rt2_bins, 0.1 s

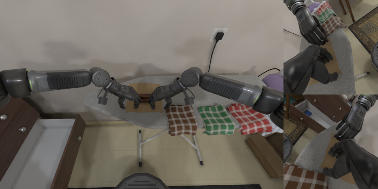R 438 -90 921, 0 0 -100, 8 100 0, 43, tips 15 17 124, 21 76 125, 4 76 125, -13 76 122, -28 77 109. L 440 61 920, 0 0 -100, -10 100 0, 42, tips 15 -19 124, 21 -76 125, 4 -76 125, -13 -76 122, -28 -78 109. Base. Head 0 49. Camera 76 0 1440, 65 0 -76, 0 -100 0

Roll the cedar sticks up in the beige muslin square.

0 129 129 127 128 128 128 142 128 129 129 128 128 128 128 128 128 128 128 128 128 129 128 128 127 127 128 128 128 147 127 130 128 128 128 128 128 128 128 128 128 128 128 128 128 128 128 128 128 128
